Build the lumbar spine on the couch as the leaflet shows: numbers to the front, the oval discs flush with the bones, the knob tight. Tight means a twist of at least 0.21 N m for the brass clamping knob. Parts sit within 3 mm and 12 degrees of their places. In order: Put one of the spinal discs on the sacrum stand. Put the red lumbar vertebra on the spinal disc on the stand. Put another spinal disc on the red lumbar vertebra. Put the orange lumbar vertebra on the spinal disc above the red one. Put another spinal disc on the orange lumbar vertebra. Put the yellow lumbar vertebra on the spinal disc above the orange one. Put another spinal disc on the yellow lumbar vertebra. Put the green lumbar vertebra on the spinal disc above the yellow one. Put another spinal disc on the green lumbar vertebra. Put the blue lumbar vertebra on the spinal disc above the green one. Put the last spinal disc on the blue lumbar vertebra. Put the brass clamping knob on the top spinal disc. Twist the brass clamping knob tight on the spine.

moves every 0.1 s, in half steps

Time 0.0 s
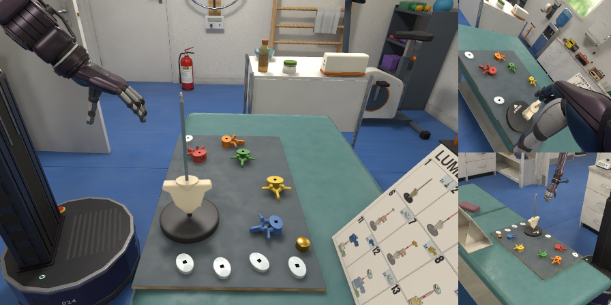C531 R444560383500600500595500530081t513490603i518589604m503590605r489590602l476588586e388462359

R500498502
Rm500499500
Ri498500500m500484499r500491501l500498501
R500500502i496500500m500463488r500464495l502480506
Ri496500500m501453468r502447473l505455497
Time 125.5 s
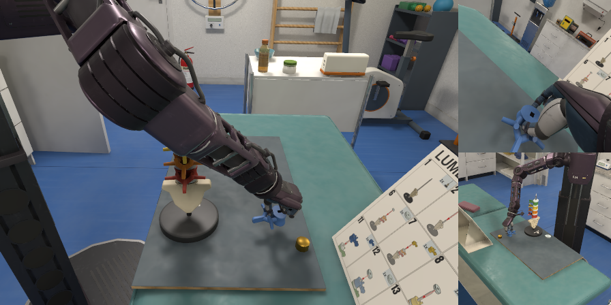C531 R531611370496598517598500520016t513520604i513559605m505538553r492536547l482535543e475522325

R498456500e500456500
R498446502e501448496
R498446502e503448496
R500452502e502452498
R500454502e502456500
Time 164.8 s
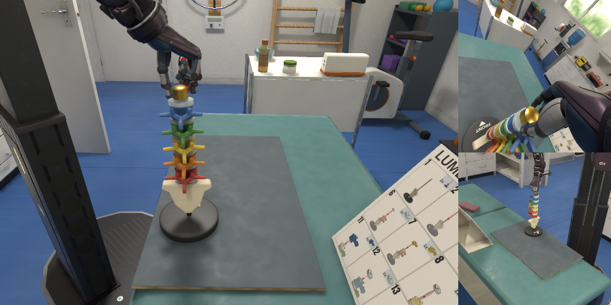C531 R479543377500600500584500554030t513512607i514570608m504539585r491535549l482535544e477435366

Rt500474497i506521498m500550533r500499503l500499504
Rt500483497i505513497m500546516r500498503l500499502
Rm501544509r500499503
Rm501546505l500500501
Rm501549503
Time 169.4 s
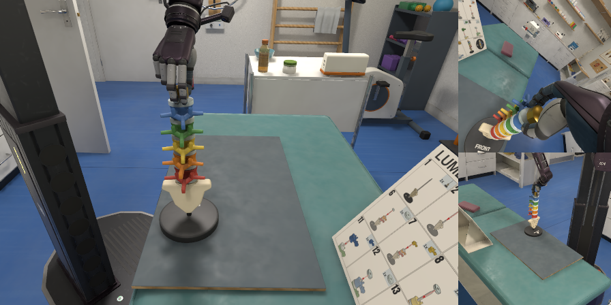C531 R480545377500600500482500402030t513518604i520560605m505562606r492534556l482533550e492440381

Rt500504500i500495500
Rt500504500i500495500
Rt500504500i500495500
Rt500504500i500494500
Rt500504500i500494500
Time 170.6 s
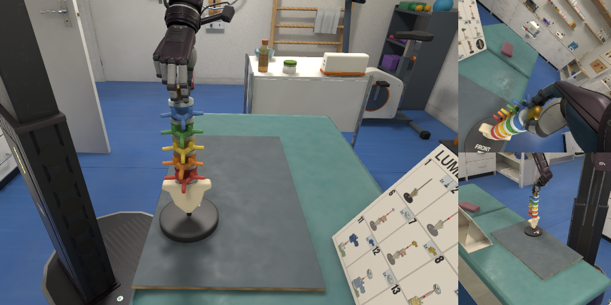C531 R480545377500600500482500402020t513525604i520554605m505561605r492533553l483533547e492440381

Rt502516495r500500498l500500498
R497502504500518500500r500500498l500500498
R497502504500544500500
R498500502500574500500r500500498l500500498
R497502504502594500500
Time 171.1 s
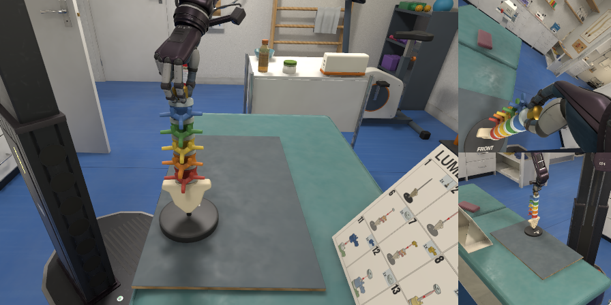C531 R480545377500600499448499415020t512525604i520554605m506562605r492533550l482533544e492439381

R497502506502606498500
R497502508500610498500r500501499l500501499
R499502508500610498500
R500504510502610498500
R502504511502610498500t505516495r499501499l500501500
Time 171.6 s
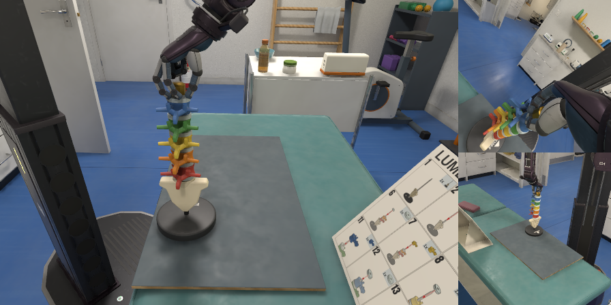C531 R479545376499600500400499493009t514532602i518545602m507563604r492534548l482534543e490436379

R502504511500610498500t502512496i500499500
R505502507500608498500m498494499
R505502505500608498500t501504498i500497499m498494499r500501499l500501499
R507502505500610498500t501505498
R507504505500610498500i500498500m499493499r500501499
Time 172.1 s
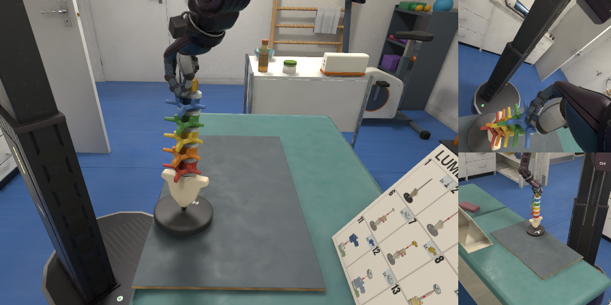C531 R479545377500600500437500578000t513537601i519543602m506555603r492536547l482535542e486437374

R505504505500590498500t501506498i500498500
R505504505500548500500t501507498
R503504507500516500500t501502500i500499501m499502502r500501499
Rt500495503i501502502m500506503
Rm500505503r500500501l500499501
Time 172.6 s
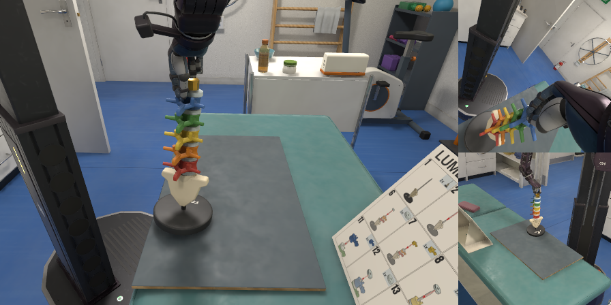C531 R479545377500600500463500593000t513534603i519543604m506550602r492537546l482535542e484437373

R501500504t500498501i500501501r500499503l500499502
Rt500501500m499503502l501499503
Rr500499502
Rr500499502
Ri501500501
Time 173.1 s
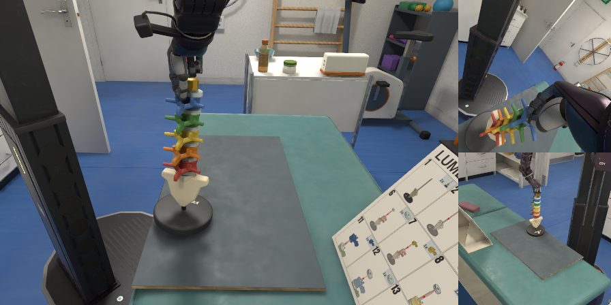C531 R479544377500600500463500593001t512534603i519543604m505550603r492535550l482534545e484437373

Rt501502499i500499500m500502501l500500501
Rt501509497i500496499m500499500
Rt502515494i499494497m499496499r500501499l500500499
Rt502513495r500500498
Rt501502500i499499500m500502502r500500498l500500498
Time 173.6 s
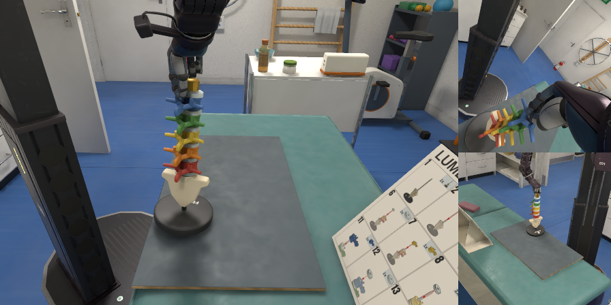C531 R479545377500600500463500593000t512539602i520542604m505547602r492535549l482534545e484437373

Rt501497502i500500501m500505503r500500498
R503500505t501498501r500501499
Rt501500500i500498500m500503502r500500501l500500501
Rt501504499i499496499m500501501r500500502l500500502
R501502504t502511496i498493497m500498499
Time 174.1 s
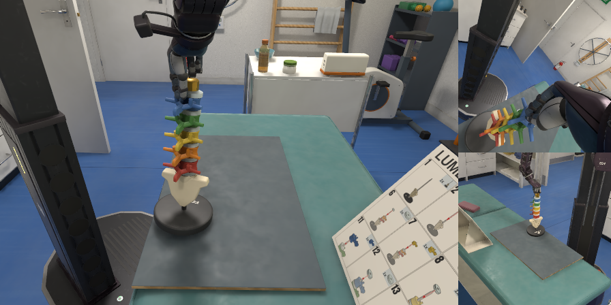C531 R479544377500600500463500593000t512536603i520542605m506547603r492535550l482534545e484437373

R498500502t503515493i497492496m499496498r500501499l500500499
R494500499t502507497i499495498m499500500l501501498
R491500496t502499501i500499500m500503502r500500498
R491500496
R491500496r500500501l500499501
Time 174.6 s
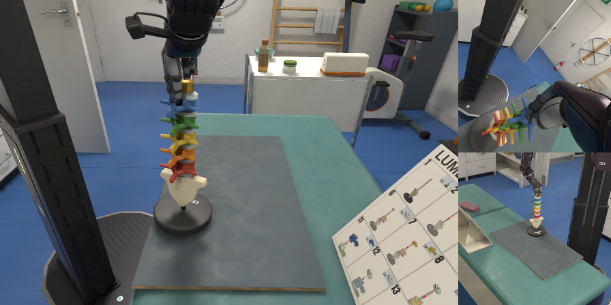C531 R477545375500600500463500593000t512537603i520542605m506548604r492535548l482535544e484438372

R491498496t501501500m499500501r500500502l500499502
R491498496i499498499
R491498496t501502499
R489498496r500499501
R489498496
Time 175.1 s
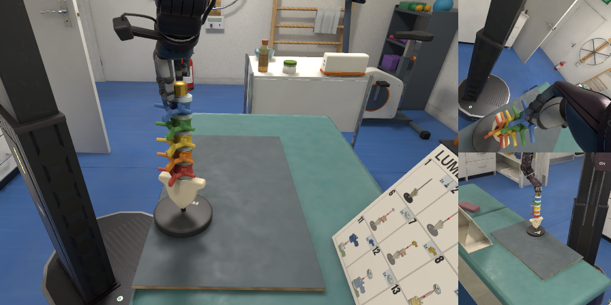C531 R473545373500600500463500593000t511537603i520542605m505549605r492535550l482534545e484438372

R490496498
R491496496
R491496496
R489496496
R489492494m500499499
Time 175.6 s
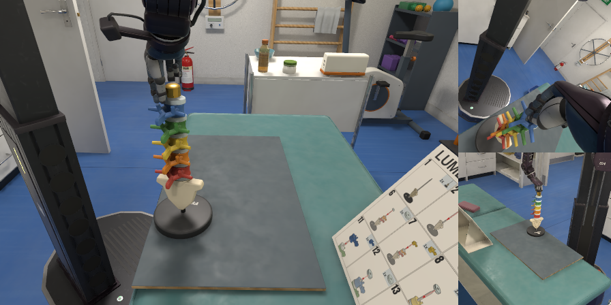C531 R470544371500600500463500593000t511537603i520542605m505549605r492534551l482534546e484438372

R489486494
R487476494
R488468498
R494468501
R498474502
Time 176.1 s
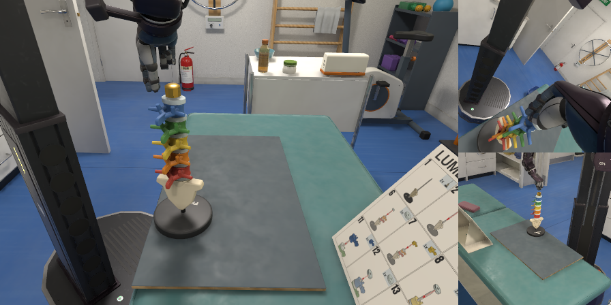C531 R468538370500600500464500593000t511537603i520542605m505548604r492534551l482534546e483433372

hold
R501496504
hold
hold
R504500511t502501500
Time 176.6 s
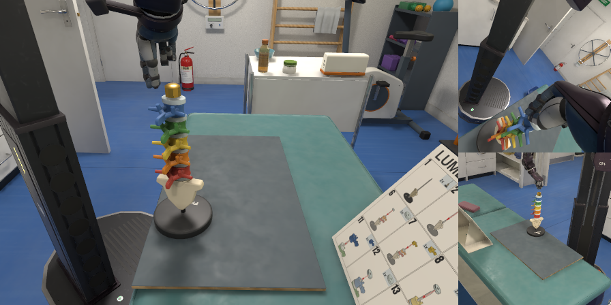C531 R468537370500600500464500593000t511537603i520542605m505548604r492534551l482534546e483432373

R512500523t502496501i501503501m500504501r500500501l500500501
R522502537t501485502i501514501m500511501r500500502l500499503
R526502545t501477501i501522500m500516501r499500503l500499503
R523502541t500479500i500519499m500514500l500499503
R517502530500494500500i499513499r500500502
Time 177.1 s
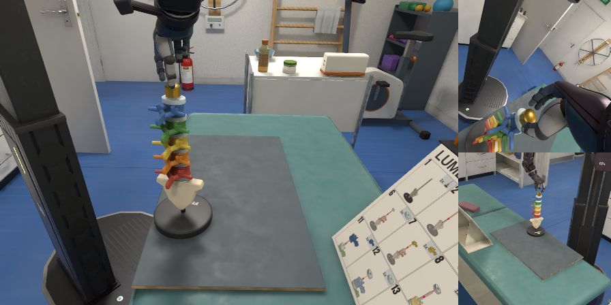C531 R474538378500600500463500593036t512515604i521563605m505565605r491534554l482533549e483430374

R509500518500470500500
R503500507500442500500r500500501
R500498502500414500500
R500498502500396500500
R499498504500388500500
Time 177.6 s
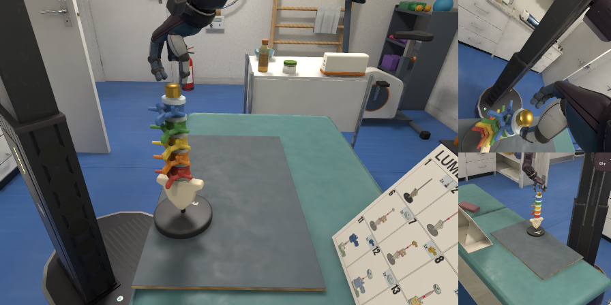C531 R474538379500600501419500559042t512512604i520566605m505567605r491534555l482533550e487429378

R500500502498388500500
R500500502498388500500
R500498502498386500500
R502498502498390500500
R502498502498394500500e555512624
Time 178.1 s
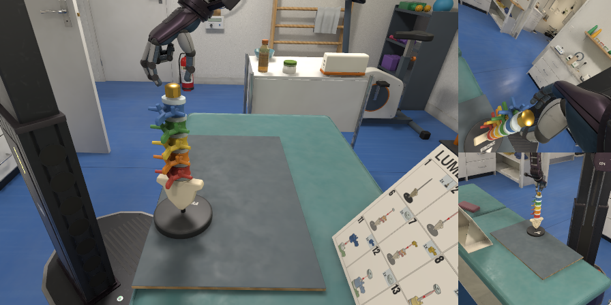C531 R475538379501600499411501455042t512512604i520566605m505567605r491534555l482533550e497428395

R499498504500412502500
R497498506500436502500e536532625
R494498501500450502500e518526570
R492498499502454502500
R494500497502452500500e489492437
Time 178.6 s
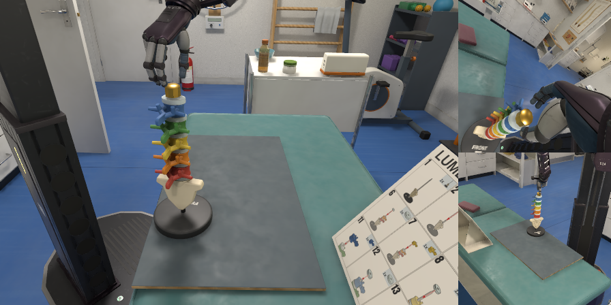C531 R474538380499600500447499415042t512512604i520566605m505567605r491534555l482533550e505433417

R498500498500442500500e480496409
R500500500500438498500e478504411
R501500504500460498500
R499500504
R499500504498496500500
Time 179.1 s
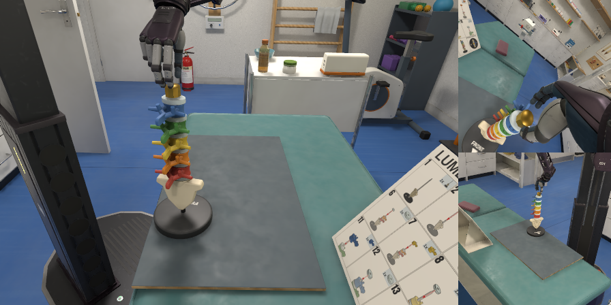C531 R475538380500600500479500402042t512512604i520566605m505567605r491534555l482533550e501433402

hold
R498500500500500500500
hold
Rt500502500i500499500m500499500
R498504502t501504500i500498500e498504489
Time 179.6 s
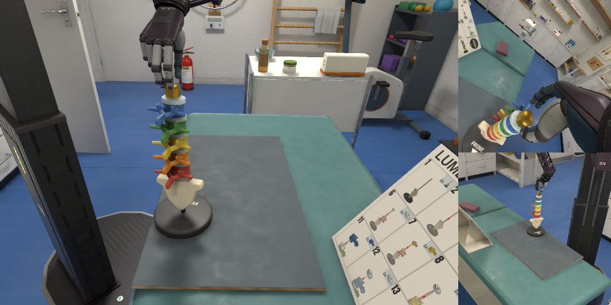C531 R475538379500600500479500402041t512513604i520566605m505566605r491534555l482533550e501433402

R497514504t501510499i500495499m500496499r500500499l500500499e494516477
R498520502t500504500i500498500m500498500r500499500l501500500e493520470
R498524502t500498500i500501500e492524468
R498516500i500502501m500501501r500500501l500500501e493516474
R500508502
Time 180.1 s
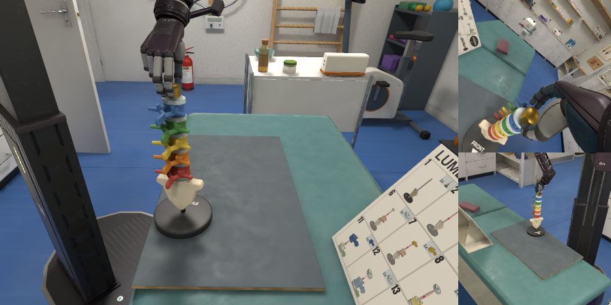C531 R474543379500600500479500402037t513515604i520565605m505565605r492534555l482533550e500438395

hold
Rt500501501i500498500m500498500
Rt500505501i500494500m500495500
Rm500495500e496500491
Rt500505500i500494500m500495500
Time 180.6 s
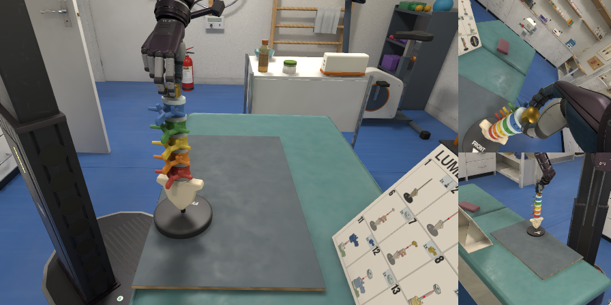C531 R475543379500600500479500402029t513518605i520560606m505560605r491534555l482533550e499438394

Rt500505500i500494500m500494500
Rt500506500i500494500m500494500
R497500504t500501500i500494500m500497500
Rt500506499i500497499m500497499
Rt501513496i499494498m500494497r500500498l501501498
Rt501520494i498491497m499491496
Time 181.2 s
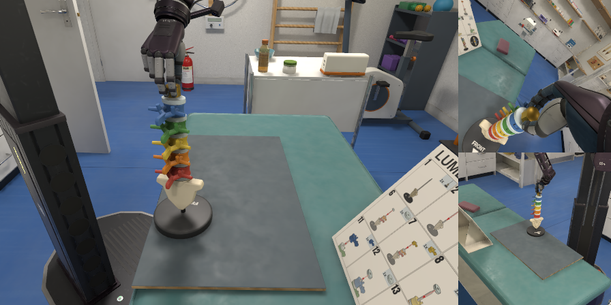C531 R475543379500600500479500402022t513521605i520555606m506557606r491534555l482533550e499438393

Rr500500497
Rt501519494i499489497m499489496l500500498
Rr500500498e496500491
Rr500500498l500500498
Ri498490497r500500498l501500498e493500484
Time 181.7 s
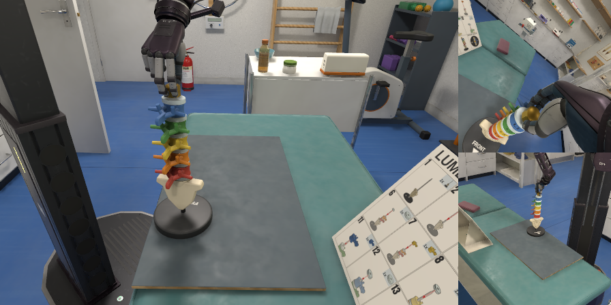C531 R475543379500600500479500402020t513522605i521554606m505557605r492534551l482534546e498438392

hold
Rr500500498l500500498
hold
hold
R497498504500528500500r500501498l500501499
R498498502500556500500
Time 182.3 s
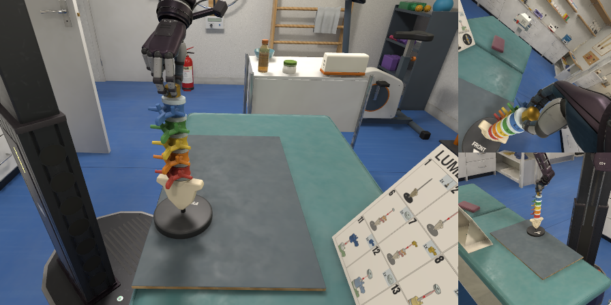C531 R475543379500600500467500406021t513522605i521554606m505557605r492534548l482534544e498438391

R496498501500580500500
R495498503500596500500
R497498504498604500500
R497498504500604500500
R497498504500604500500
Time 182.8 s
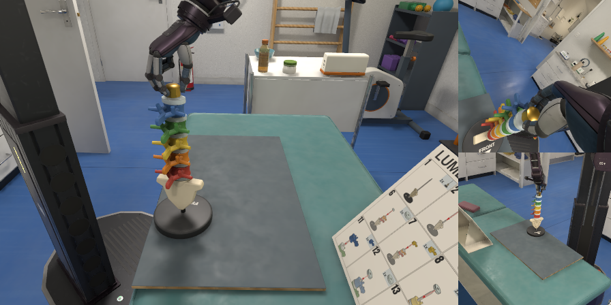C531 R474543379500600500407500463020t513522605i521554606m505556605r492535548l482535543e495433388

R497500506500606500500
R499500506500606500500
R499498506500604500500
R499498506500604500500
R501498506500604500500
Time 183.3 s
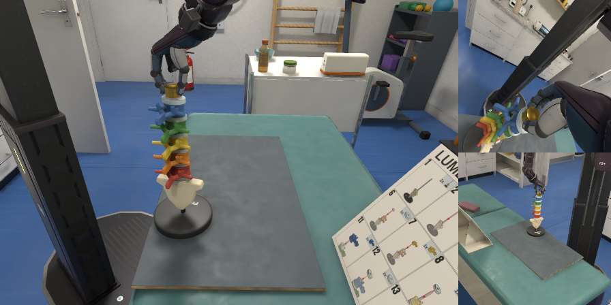C531 R474543379499600500415499553020t513522605i521554606m505556605r492535548l482535543e488434378

R501498506500606500500
R501498506498604498500
R503498505498604498500
R503498505500606500500
R503498505500604500500
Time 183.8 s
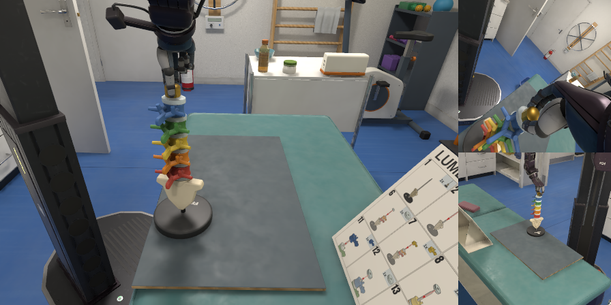C531 R474543380499600500492500600021t513522605i521554606m505556605r492535548l482535543e483435372

R504498503500604500500
R504498503498606500500
R504498503498602500500
R502498502498590500500
R502498500498572500500
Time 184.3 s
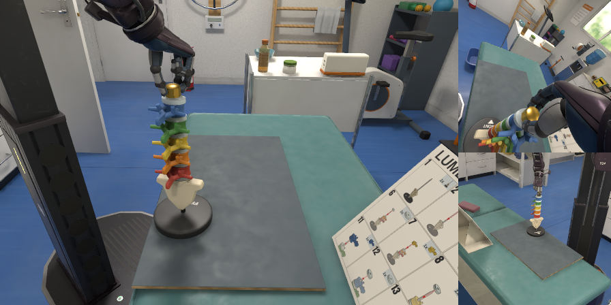C531 R474543380499600500566500575021t514522605i521554606m505556605r492535548l482535543e481437369

R502500500498542500500
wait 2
R502498500500500500500
Rt499519494i498490496m501490496r500501499l500501499
Rt499510498i499495499m500495499r500501500
Rt500501500i500500501m499500500r500499500l500500501
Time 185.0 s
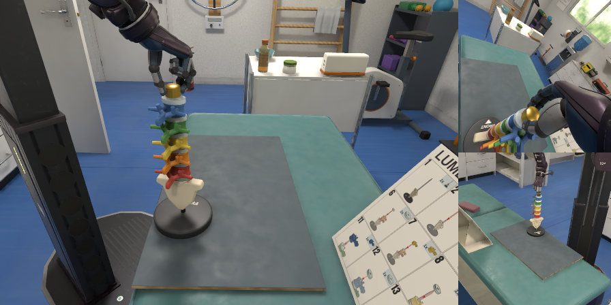C531 R474543380500600500579500561021t514522605i521554605m506556605r492535547l482535543e481438369

Rt500498500i500502500m499502500r500499500l500499501
Rt500496500i500504500m500504500
Rt499492499i500511499m500509499r500500502l500500501
Ri499511499m500507500r500499503l500500502
Rt499497500i499506500r500499506l501499504
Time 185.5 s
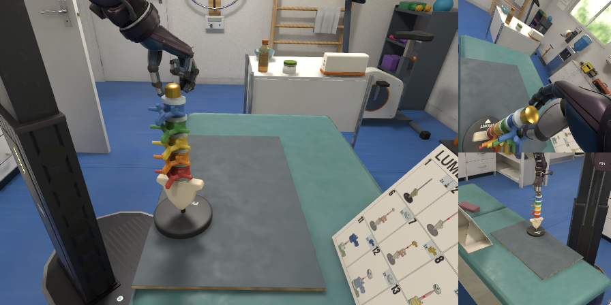C531 R475543379500600500579500561038t513514604i521564605m505564605r492534549l481535544e480438369

Ri499501500m501500500
Ri500498500l500500502
Rr500500502l500500501
R500500502500486500500l500500501
R500500502500460500500r500501502l501499502
